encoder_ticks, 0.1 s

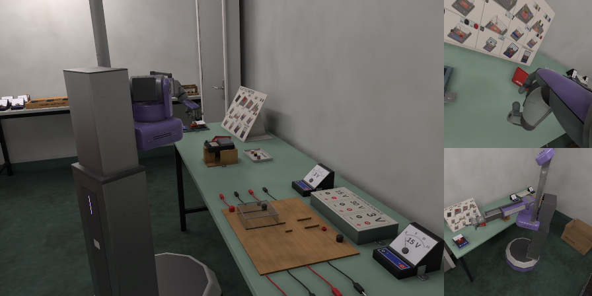R joints -43 83 160 -35 -93 107, 580 344 113, 0 1 -100, 46 -89 -1, 7, tips 18 29 104, 18 67 105, 7 36 87, -9 31 79, -18 32 70. Torso joints 696. Base. Camera -777 -1274 606, 67 68 -31, 71 -71 -4
1560,2989,160,1650,991,3269,7,18,29,104,18,67,105,7,36,87,-9,31,79,-18,32,70,696,0,0,2048

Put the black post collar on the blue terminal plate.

1602,2983,122,1658,952,3325,7,18,29,104,18,67,105,6,36,87,-8,31,78,-18,32,70,696,0,0,2048
